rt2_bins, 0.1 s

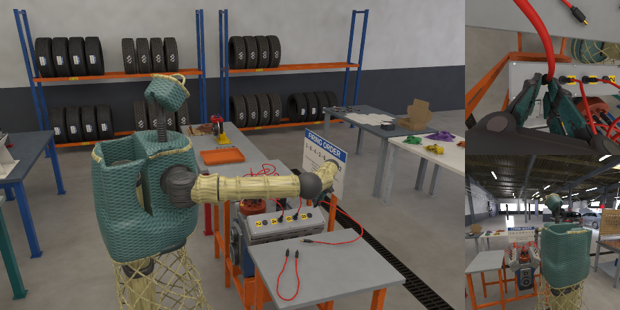R 883 -100 161, -17 19 -97, -91 35 23, 15. Base. Camera -280 -1453 1128, 39 84 -37, 91 -43 -1

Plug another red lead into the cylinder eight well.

0 129 133 120 123 128 124 255 128 128 128
